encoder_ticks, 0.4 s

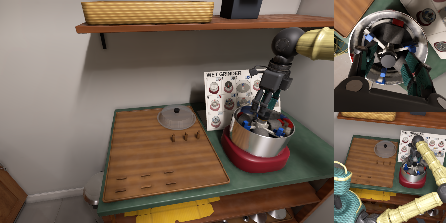R joints 136 48 52 103 -62 -83 -2, 716 -279 226, 1 0 -100, 72 -69 0, 64. Torso joints 560. Base. Head 8 34. Camera 137 11 567, 82 11 -56, 14 -99 0
3591,2591,2643,3221,1341,1107,2021,64,560,0,0,2048,2138,2437

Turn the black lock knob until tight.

3602,2603,2634,3233,1338,1097,2024,64,560,0,0,2048,2137,2437
